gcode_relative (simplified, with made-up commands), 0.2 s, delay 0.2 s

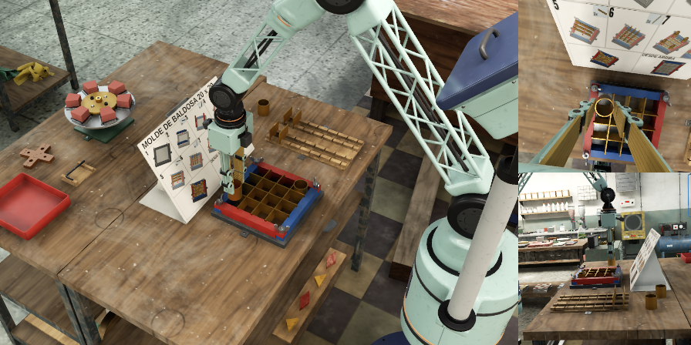R 717 86 136, 0 -1 -100, 1 -100 1, 44. Base. Camera -55 1171 1403, 39 -62 -68, -85 -53 0

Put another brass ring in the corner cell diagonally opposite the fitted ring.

G91 G1 X0.4 Y-0.2 Z-0.6 A0.0 B0.0 C0.0 S34.2
